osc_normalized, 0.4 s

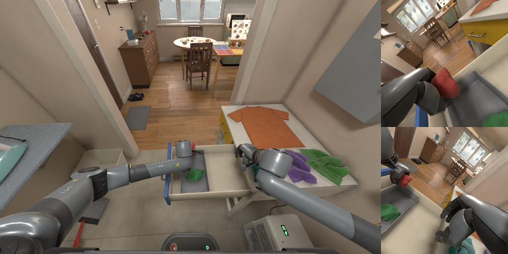R 440 -237 937, 5 1 -100, 100 4 5, 31, tips 17 23 124, 26 71 125, 6 70 125, -15 71 121. L 575 23 793, 0 1 -100, -100 -5 0, 9, tips 18 -40 121, 25 -65 124, 6 -65 123, -14 -63 121. Base. Head 0 46. Camera 131 0 1478, 70 0 -72, 0 -100 0

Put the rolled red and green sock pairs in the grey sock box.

[0.000, 0.000, 0.000, 0.000, 0.000, 0.000, 0.36, 0.000, 0.000, 0.000, 0.000, 0.000, 0.000, 0.000, 0.000, 0.000, 0.000, 0.000, 0.000, 0.020, -0.168, -0.127, -0.005, 0.002, 0.001, 1.00, 0.000, 0.000, 0.000, 0.000, 0.000, 0.000, 0.000, 0.000, 0.000, 0.000, 0.000, 0.000, 0.000, 0.000, 0.000, 0.000, 0.000]
